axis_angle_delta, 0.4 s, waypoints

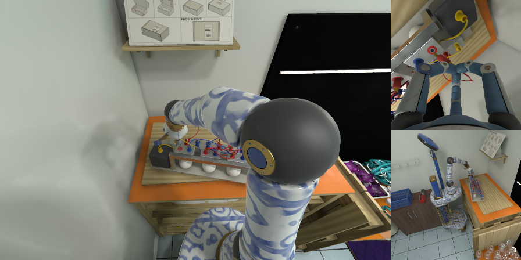R 494 211 1082, 46 11 -88, 86 21 47, 0, tips 0 -5 134, 7 4 135, -6 4 135. Base. Head -3 46. Camera 21 147 1597, 70 -4 -72, -5 -100 0

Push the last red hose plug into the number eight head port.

position: -0.3 0.1 -1.0; gripper: 0.0; thumb: 0.0 1.0 -0.7; index: -1.4 -0.8 -1.1; middle: 1.4 -0.8 -1.1
base: 0.0 0.0 0.0
head: 0.0 0.1
